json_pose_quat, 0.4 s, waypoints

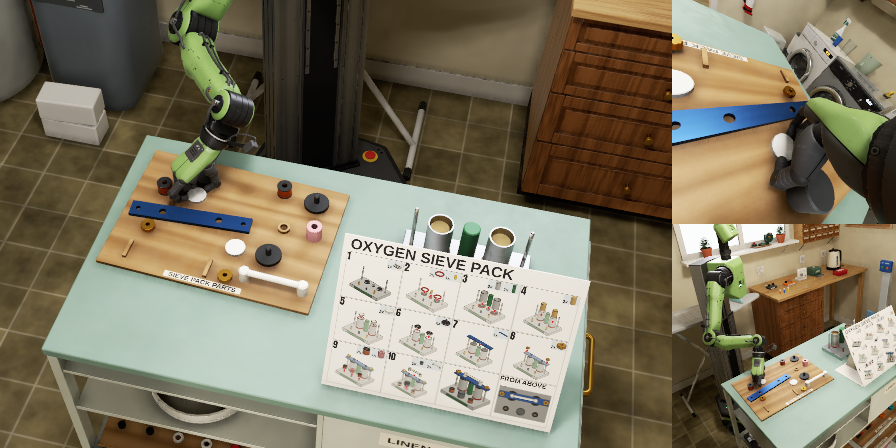R 425 -465 7, 0 0 -100, 18 -98 0, 22, tips 16 21 106, 17 72 107, 6 44 72, -10 40 64. Base. Camera 1705 -696 1500, -58 25 -78, 35 94 4
{"arm": {"position": [0.425, -0.465, 0.007], "rotation": [0.000, -0.996, -0.093, -0.001], "gripper": 0.022, "thumb": [0.016, 0.021, 0.106], "index": [0.017, 0.072, 0.107], "middle": [0.006, 0.044, 0.072], "ring": [-0.010, 0.040, 0.064]}, "base": [0.000, 0.000, 0.000]}

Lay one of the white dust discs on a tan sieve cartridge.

{"arm": {"position": [0.424, -0.465, 0.030], "rotation": [0.000, -0.999, -0.044, -0.001], "gripper": 0.007, "thumb": [0.016, 0.024, 0.105], "index": [0.017, 0.068, 0.106], "middle": [0.007, 0.044, 0.067], "ring": [-0.010, 0.040, 0.060]}}
